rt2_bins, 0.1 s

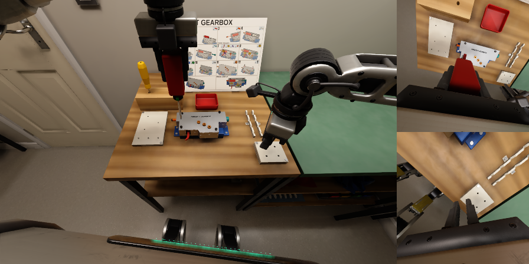R 360 -160 102, 0 0 -100, 92 -39 0, 16. L 438 101 246, 1 0 -100, 14 -99 0, 42. Base. Head 6 52. Camera 115 8 438, 61 6 -79, 11 -99 0

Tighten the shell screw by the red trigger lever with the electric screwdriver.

0 128 128 128 128 128 128 219 125 128 127 128 128 127 181 128 128 128 128 128
